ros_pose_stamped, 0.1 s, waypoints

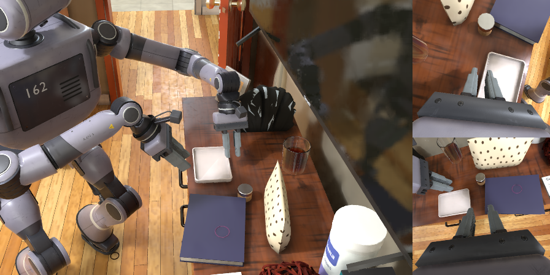R 522 110 148, 42 46 -79, 70 -71 -4, 31. L 536 306 55, 36 -28 -89, -64 -76 -2, 20. Camera 1097 -488 885, -50 60 -62, 76 65 1
right_pose: {position: {x: 0.5217, y: 0.1098, z: 0.1476}, orientation: {x: -0.876, y: -0.354, z: -0.296, w: 0.140}}
right_gripper: {position: 0.0310}
left_pose: {position: {x: 0.5361, y: 0.3061, z: 0.0548}, orientation: {x: 0.912, y: -0.335, z: 0.224, w: 0.073}}
left_gripper: {position: 0.0203}

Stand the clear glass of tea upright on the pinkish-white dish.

right_pose: {position: {x: 0.5212, y: 0.1100, z: 0.1474}, orientation: {x: -0.878, y: -0.348, z: -0.295, w: 0.144}}
left_pose: {position: {x: 0.5588, y: 0.3314, z: 0.0779}, orientation: {x: 0.942, y: -0.176, z: 0.286, w: 0.021}}
left_gripper: {position: 0.0543}
